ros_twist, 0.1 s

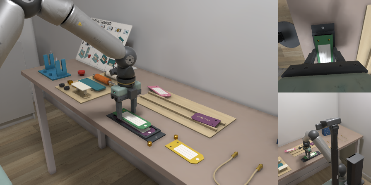R 585 6 836, 0 1 -100, 100 -1 0, 57. Base. Camera 41 -652 1315, 62 67 -42, 73 -68 0

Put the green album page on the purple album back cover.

twist: {linear: {x: 0.000, y: 0.000, z: -0.021}, angular: {x: 0.00, y: 0.00, z: 0.00}}
gripper: {position: 0.054}
cmd_vel: {linear: {x: 0.000, y: 0.000}, angular: {z: 0.00}}
